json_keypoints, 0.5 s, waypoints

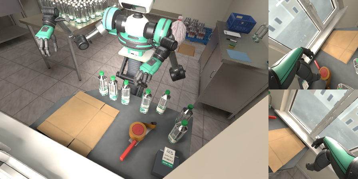R 527 -330 372, 17 7 -98, 94 29 19, 63, tips 15 8 124, 24 84 126, 6 86 125, -10 40 66, -21 39 60. L 491 232 350, 13 -4 -99, -89 43 -14, 63, tips 15 -8 124, 24 -84 126, 6 -86 125, -10 -40 66, -21 -39 60. Base. Camera 971 354 792, -66 -22 -72, -40 91 8
{"right": {"points": [505.6, -338.5, 490.3, 487.6, -342.3, 364.7, 565.4, -318.5, 380.1], "thumb": [15.2, 7.5, 124.3], "index": [23.8, 84.3, 125.5], "middle": [5.8, 86.3, 125.3], "ring": [-9.7, 40.0, 66.4], "little": [-21.3, 39.2, 60.0]}, "left": {"points": [474.5, 235.9, 469.1, 453.8, 249.5, 344.6, 527.5, 213.7, 355.9], "thumb": [15.2, -7.5, 124.3], "index": [23.8, -84.3, 125.6], "middle": [5.8, -86.1, 125.3], "ring": [-9.8, -40.1, 66.1], "little": [-21.3, -39.2, 60.0]}, "base": [0.0, 0.0, 0.000]}

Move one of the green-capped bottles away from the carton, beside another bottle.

{"right": {"points": [505.9, -338.7, 490.0, 491.6, -341.3, 365.1, 562.1, -319.8, 379.1], "thumb": [14.2, 12.5, 124.3], "index": [23.8, 81.3, 125.6], "middle": [6.8, 81.4, 125.4], "ring": [-9.5, 40.1, 66.1], "little": [-21.3, 39.2, 59.0]}, "left": {"points": [414.3, 50.3, 421.8, 388.9, 73.7, 300.8, 445.7, 24.3, 302.8], "thumb": [14.2, -12.2, 124.3], "index": [23.7, -82.0, 125.6], "middle": [6.8, -81.2, 125.3], "ring": [-9.8, -40.1, 66.9], "little": [-21.3, -39.2, 59.0]}}
